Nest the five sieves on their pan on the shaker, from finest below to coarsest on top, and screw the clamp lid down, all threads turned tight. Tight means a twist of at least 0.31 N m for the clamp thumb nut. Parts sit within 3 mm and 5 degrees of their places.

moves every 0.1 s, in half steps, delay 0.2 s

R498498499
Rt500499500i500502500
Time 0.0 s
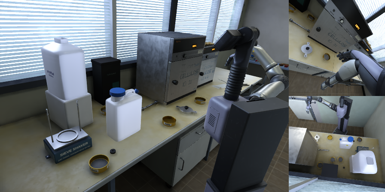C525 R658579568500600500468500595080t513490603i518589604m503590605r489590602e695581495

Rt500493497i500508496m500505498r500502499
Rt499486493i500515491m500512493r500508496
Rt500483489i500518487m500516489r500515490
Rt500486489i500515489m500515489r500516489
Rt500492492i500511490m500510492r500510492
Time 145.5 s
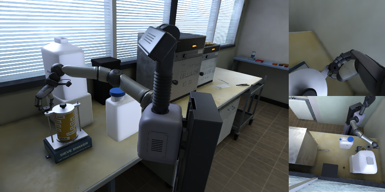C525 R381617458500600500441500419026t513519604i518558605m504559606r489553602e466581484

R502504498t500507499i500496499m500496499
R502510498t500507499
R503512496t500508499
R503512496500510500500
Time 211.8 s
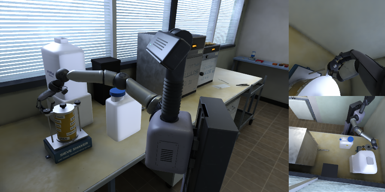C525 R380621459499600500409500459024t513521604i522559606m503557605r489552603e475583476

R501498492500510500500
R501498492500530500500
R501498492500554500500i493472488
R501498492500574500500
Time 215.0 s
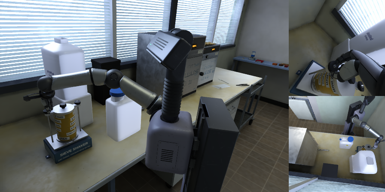C525 R381621459500600500448500586024t508521604i514559605m503556606r489552603e468571451

Rt504512498i501492499m500497499
Rt500499500i500501500m500501500r500501500
Rt500499500i499502500m500502500r500503500
R501498496500502500500t501498500i499503500m500503500r500504500
Rt501497500i499504500m500504500r500505500
Rt504489499i501512499m500511499r500513500
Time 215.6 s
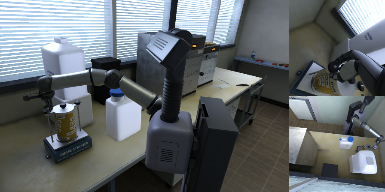C525 R380621459500600500449500586029t507518604i514561606m503559606r489553603e468572451

Rt504490500i502509500
Rt504494501i502503500r500511499
Rt502499501i503499500m501502500
hold
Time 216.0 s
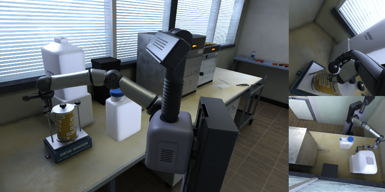C525 R380621458500600500450500586047t510510604i515571605m503568605r489565603e468572450

hold
R502480498
R505460497
R513438486500494500500
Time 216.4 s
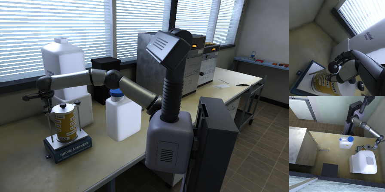C525 R380621458500600500450500586048t512509605i517570605m504570605r489570602e468572450

R528428471500486500500
R550440448500474500500e550436524
R570458430500466500500e567428535
R578476419500460500500e569434535
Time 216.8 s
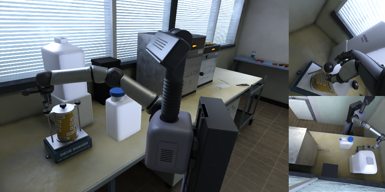C525 R382613457500600500447500585048t512509605i518570605m504570605r489570602e470568450

R576482421500462500500e564446528
R561488436500470500500
R543492455500478500500
R523496474
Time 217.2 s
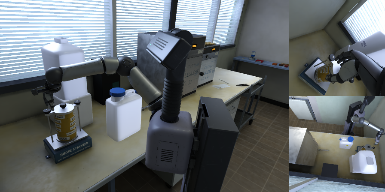C525 R394607444500600501430499571048t512509605i518570605m504570605r489570602e481556456

hold
hold
hold
hold
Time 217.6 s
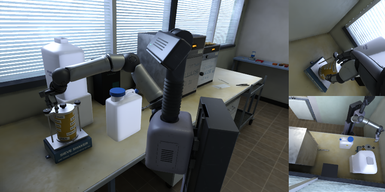C525 R399606439499600501423499564048t512509605i518570605m504570605r489570602e486553457

hold
hold
hold
hold
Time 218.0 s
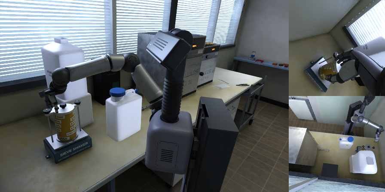C525 R399606439500600500423499564048t512509605i518570605m504570605r489570602e486553457

hold
hold
R502498498
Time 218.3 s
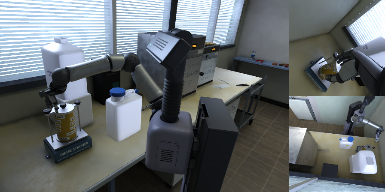C525 R399606439500600500423499564048t512509605i518570605m504570605r489570602e486553457

done
